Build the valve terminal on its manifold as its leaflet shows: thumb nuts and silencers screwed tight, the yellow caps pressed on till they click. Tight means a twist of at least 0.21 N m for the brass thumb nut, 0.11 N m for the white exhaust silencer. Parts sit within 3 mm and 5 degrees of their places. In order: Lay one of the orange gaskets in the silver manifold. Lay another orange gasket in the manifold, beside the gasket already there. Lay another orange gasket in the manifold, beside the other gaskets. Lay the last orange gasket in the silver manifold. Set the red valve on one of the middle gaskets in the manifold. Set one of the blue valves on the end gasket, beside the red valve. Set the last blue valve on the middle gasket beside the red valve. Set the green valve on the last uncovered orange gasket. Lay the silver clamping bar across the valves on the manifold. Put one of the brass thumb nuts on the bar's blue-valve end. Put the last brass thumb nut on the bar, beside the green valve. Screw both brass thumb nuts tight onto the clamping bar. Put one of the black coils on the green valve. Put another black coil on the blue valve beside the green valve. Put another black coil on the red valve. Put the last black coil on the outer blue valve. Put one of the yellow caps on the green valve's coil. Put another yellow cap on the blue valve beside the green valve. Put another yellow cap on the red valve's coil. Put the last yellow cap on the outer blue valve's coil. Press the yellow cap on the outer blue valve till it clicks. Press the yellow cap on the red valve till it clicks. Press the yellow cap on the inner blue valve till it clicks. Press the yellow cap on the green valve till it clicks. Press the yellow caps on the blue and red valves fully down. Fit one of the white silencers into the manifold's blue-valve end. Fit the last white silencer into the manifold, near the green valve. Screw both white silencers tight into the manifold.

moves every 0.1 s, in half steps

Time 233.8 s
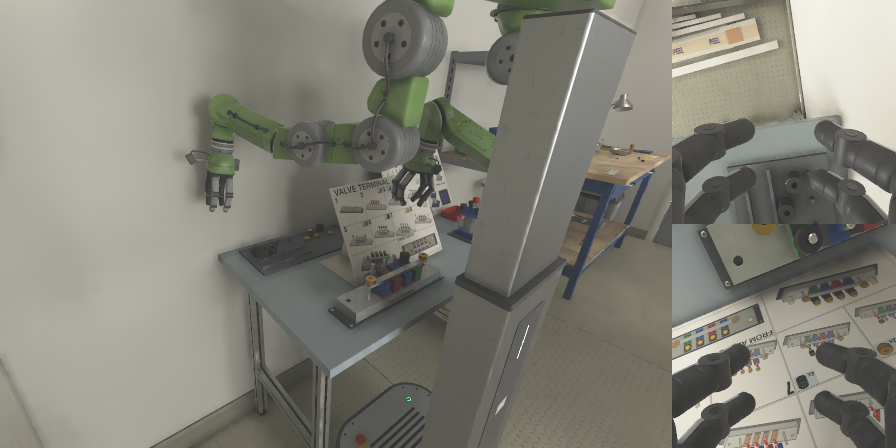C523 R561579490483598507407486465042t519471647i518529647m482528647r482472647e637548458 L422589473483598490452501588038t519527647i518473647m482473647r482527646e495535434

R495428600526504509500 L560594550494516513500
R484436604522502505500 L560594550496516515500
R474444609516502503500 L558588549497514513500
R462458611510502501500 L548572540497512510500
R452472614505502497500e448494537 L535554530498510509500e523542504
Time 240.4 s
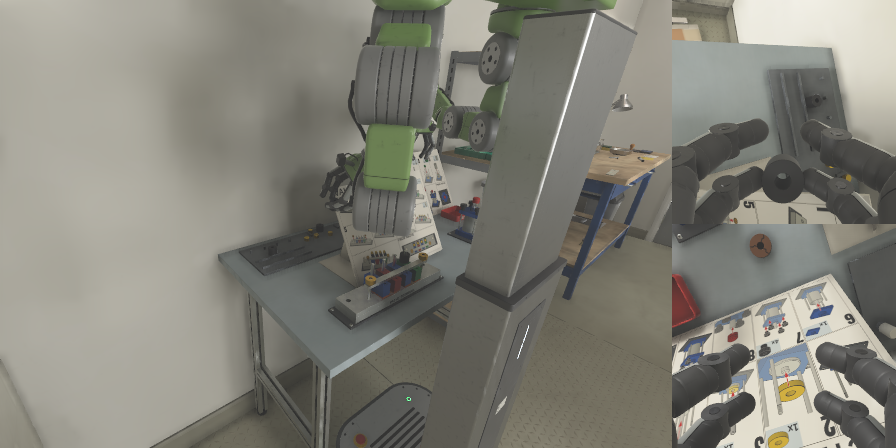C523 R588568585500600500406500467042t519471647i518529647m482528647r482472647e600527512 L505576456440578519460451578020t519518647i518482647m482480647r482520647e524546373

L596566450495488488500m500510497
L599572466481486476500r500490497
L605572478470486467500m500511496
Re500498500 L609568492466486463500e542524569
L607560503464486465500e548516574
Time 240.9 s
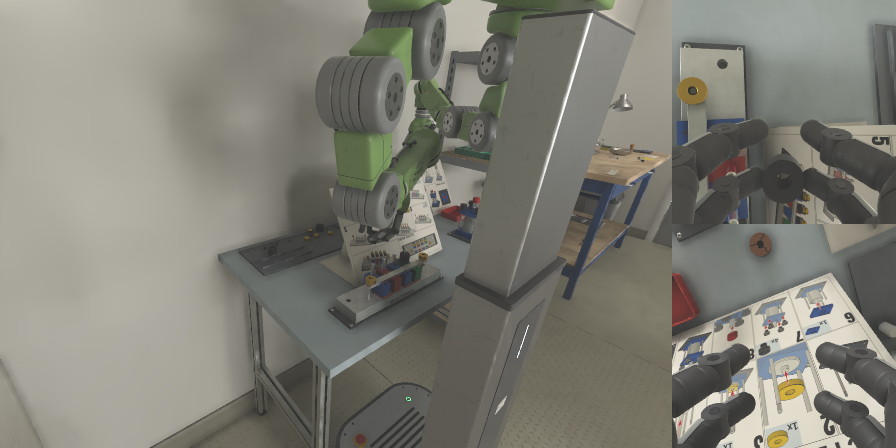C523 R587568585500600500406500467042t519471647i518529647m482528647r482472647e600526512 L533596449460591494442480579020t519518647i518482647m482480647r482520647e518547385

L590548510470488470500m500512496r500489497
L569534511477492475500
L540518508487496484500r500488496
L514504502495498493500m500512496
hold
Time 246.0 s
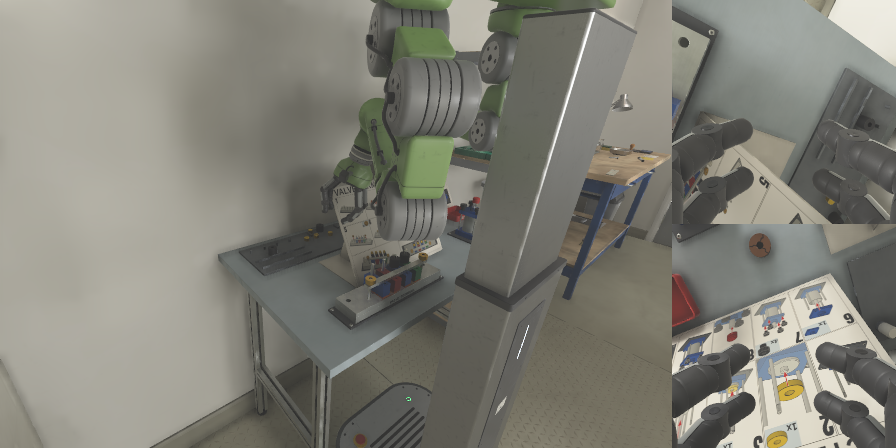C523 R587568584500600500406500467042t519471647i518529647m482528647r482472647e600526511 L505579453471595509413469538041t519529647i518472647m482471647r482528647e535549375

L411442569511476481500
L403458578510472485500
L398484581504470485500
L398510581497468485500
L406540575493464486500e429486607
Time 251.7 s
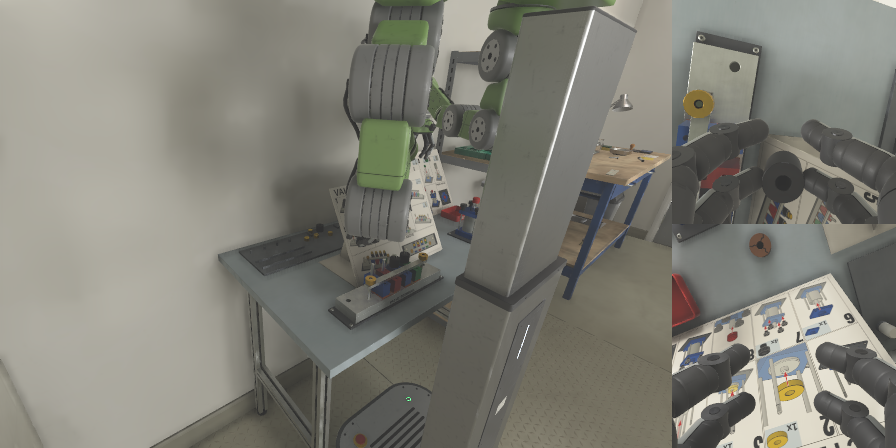C523 R587568585500600500406500467042t519471647i518529647m482528647r482472647e600526511 L524596442473596499429481567020t519518647i518482646m482480647r482520647e521545368

L590552505468526476500
L572536511475520479500m500511496
L542518506487510487500r500489496
L514504502495504493500
Lm500511496
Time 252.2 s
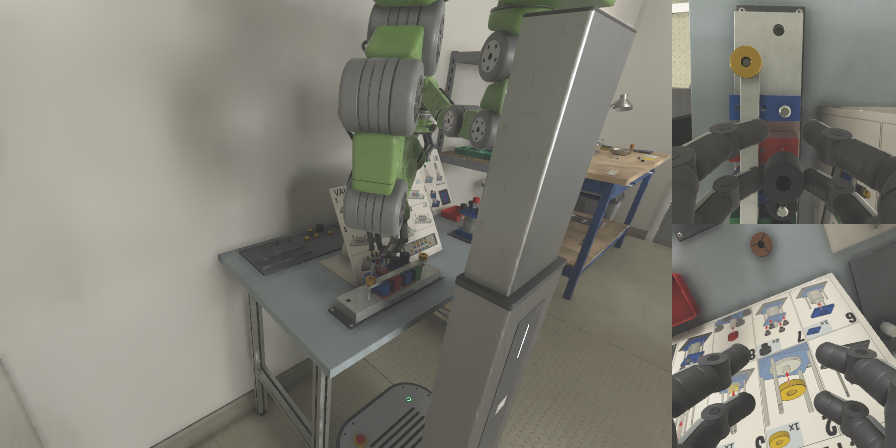C523 R588568585500600500406500467042t519471647i518529647m482528647r482472647e600526511 L537602444484598486436500577020t519518647i518482646m482480647r482520647e522549380

Lm500512496r500488496
hold
hold
Lm500513496r500487496
hold
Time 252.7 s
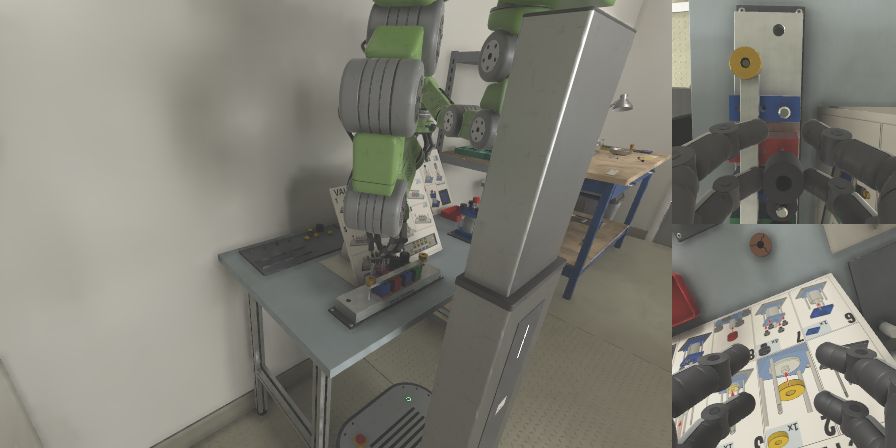C523 R587568585500600500406500467042t519471647i518529647m482528647r482472647e600526511 L537602444484598487436500577020t519518647i518482646m482480647r482520647e522549380

hold
L501506496
L501514496m500514495r500486495
L500512497
L500508497
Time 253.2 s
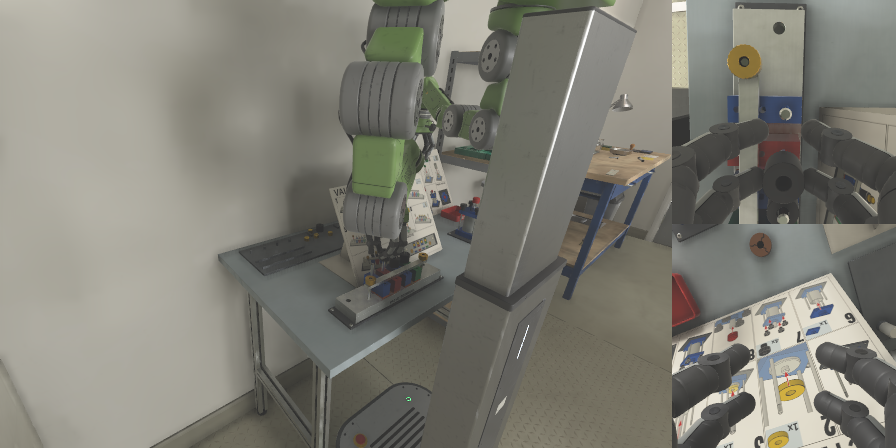C523 R587568585500600500406500467042t519471647i518529647m482528647r482472647e600526511 L537605444484598486436500577020t519518647i518482646m482480647r482520647e522550380

L500508497r500485495
L501508498m500515495
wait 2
Lr500484495
Lm500516495
L500502497
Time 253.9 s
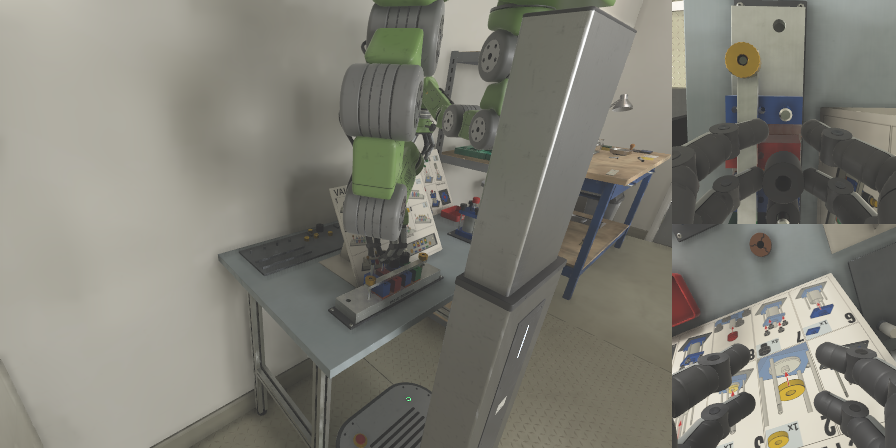C523 R587568585500600500406500467042t519471647i518529647m482528647r482472647e600526511 L537606444484598487436500577020t519518647i518482646m482480647r482519647e522550380

L500516497r500484494
L501530498m500517494r500483494
L501534498
L500530497
L501516496
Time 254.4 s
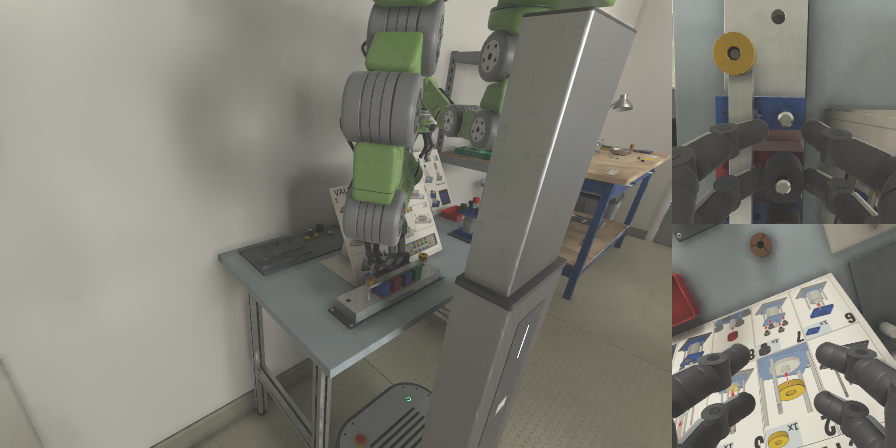C523 R587568585500600500406500467042t519471647i518529647m482528647r482472647e600526511 L537613444484598486436500577020t519518647i518482646m482481647r482519647e522553380

L501504496
Lm500518493r500482493
hold
Lt500502500i500497500m500515494r500484494
L500500497500498500500t500508500i500492500m500509495r500491495
Lt500510499i500490500m500505495r500495495
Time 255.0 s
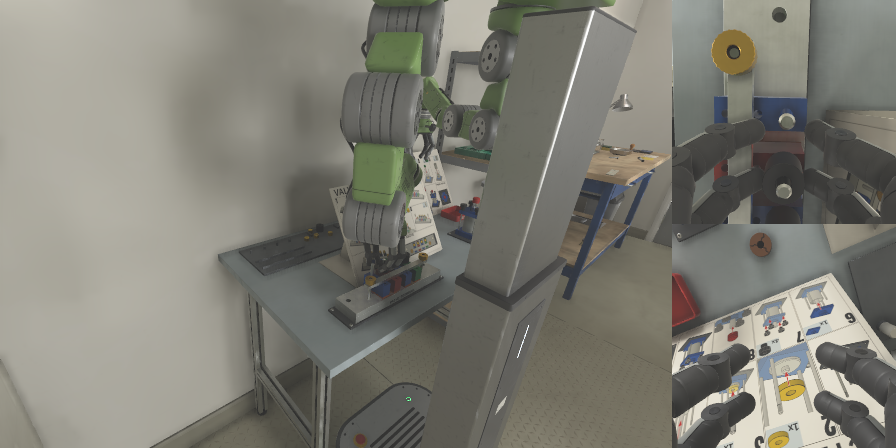C523 R588568585500600500406500467042t519471647i518529647m482528647r482472647e600526511 L537614444484598486436500577029t519523647i518478646m482480646r482520646e522553379

Lt500508500m500503496r500496496
L501498498t500504500m500502497r500497497
Lm500500499r500499498
Lm500499500r500500499
Lm500498501r500502500
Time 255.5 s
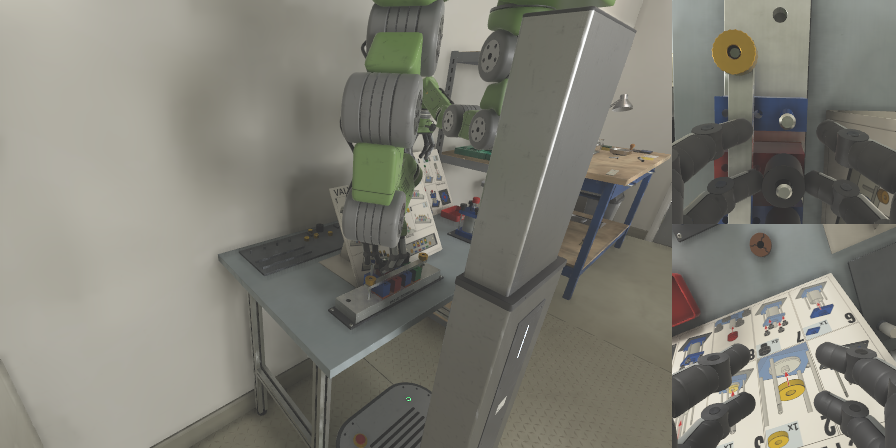C523 R587568585500600500406500467042t519471647i518529647m482528647r482472647e600526511 L537614444484598486436500577041t519528647i518472647m482479644r482521644e522553379

Lm500497501r500503501
Lm500495502r500504502
Lm500494502r500505502
Lr500505502
Lm500497501
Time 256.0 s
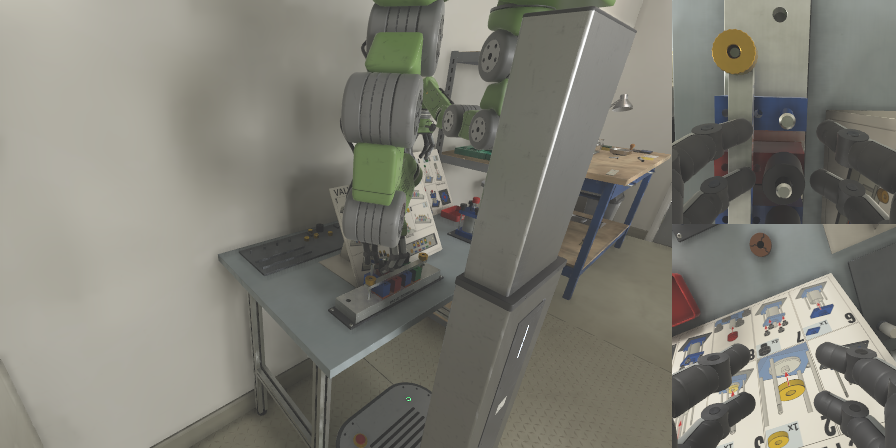C523 R587568585500600500406500467042t519471647i518529647m482528647r482472647e600526511 L537614444484598486436500577041t519528647i518472647m482472646r482527646e522553379

hold
hold
L496470505503504503500
L493440515508510509500
L488422529516520521500
L480410546523528532500
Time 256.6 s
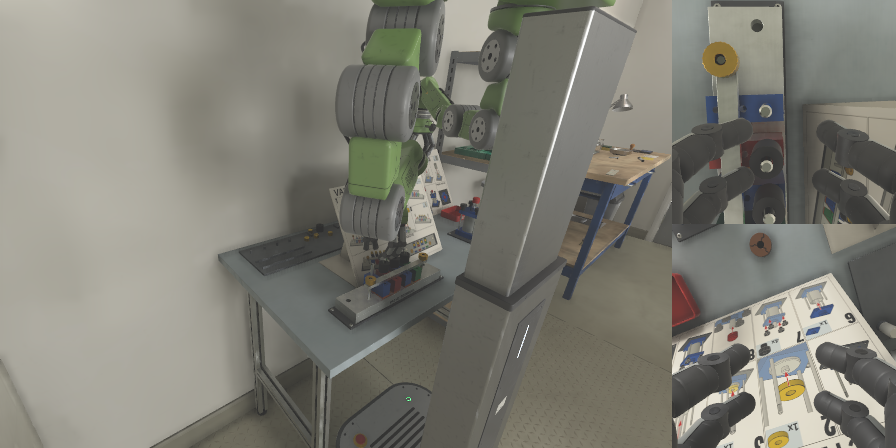C523 R588568585500600500406500467042t519471647i518529647m482528647r482472647e600526511 L535603448476597495443490581041t519529647i518472647m482472647r482528646e520550381

L477402556526532540500
L476400560525532545500
L472402565516532540500e507484535
L468404570507532532500e524496536
L464412577497532526500
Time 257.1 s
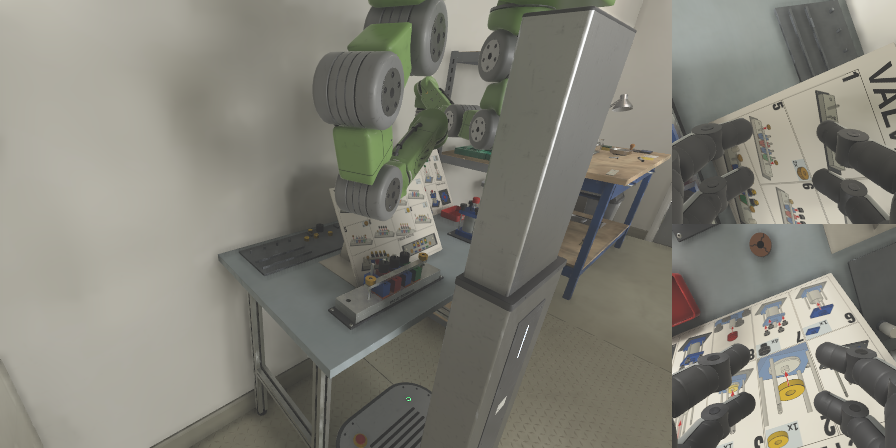C523 R587568585500600500406500467042t519471647i518529647m482528647r482472647e600526511 L527576466448582523478461590041t519529647i518472647m482472647r482528646e520544389

L458422585486532520500
L450436594480534515500
L446450601478536508500
L441470605475534502500
L439490608474534497500
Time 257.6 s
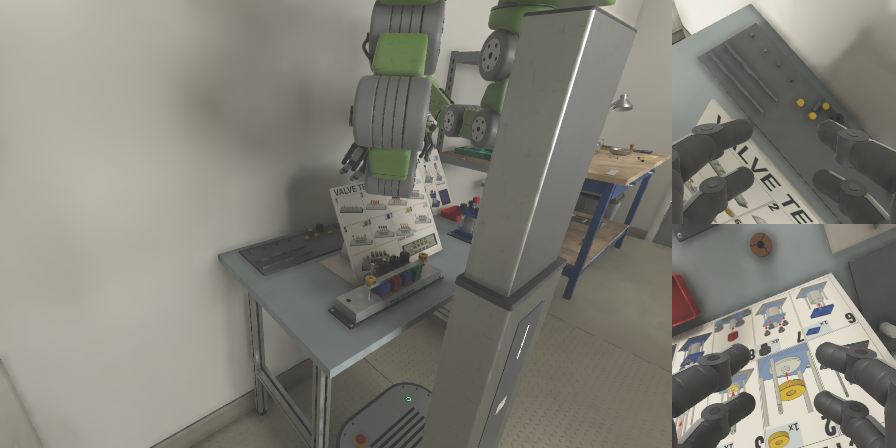C523 R588568585500600500406500467042t519471647i518529647m482528647r482472647e600526511 L513561493447582523511480597041t519529647i518472647m482472647r482528646e532540410

L440514606478532495500
L442536600481528495500
L449558593481522489500
L455576585482518485500
L463590576491512489500
